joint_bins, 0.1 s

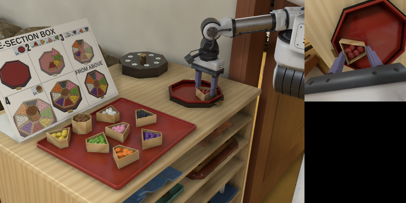R joints 84 102 -93 125 -82 80 -46, 607 -140 39, 0 1 -100, 100 -6 0, 57. Torso joints 614. Base. Camera -80 922 630, 59 -66 -46, -74 -67 1

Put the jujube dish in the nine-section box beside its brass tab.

130 128 129 130 128 128 126 123 128 128 128 128
